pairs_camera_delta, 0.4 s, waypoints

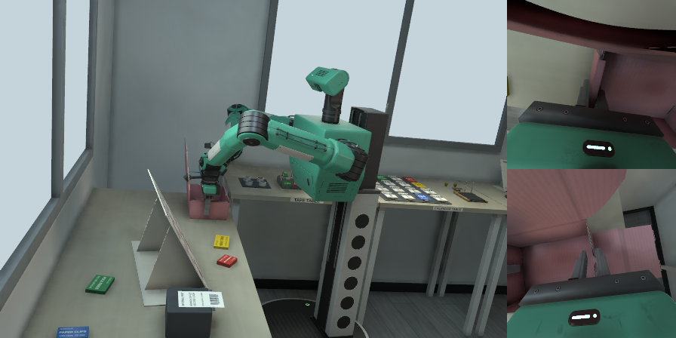R -221 62 2186, -63 77 10, -17 -26 95, 17. L -190 172 1986, -12 96 26, -17 -28 95, 9. Base. Camera 737, 12 -96 -26

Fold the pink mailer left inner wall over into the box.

R: position x=+4 y=-36 z=+18 rotation rx=-2.1 ry=+2.5 rz=-17.3 grip=-9 | L: position x=-1 y=+6 z=+3 rotation rx=+0.2 ry=+0.2 rz=+0.1 grip=-9 | base forward=+0 left=+0 turn_left=+0.0
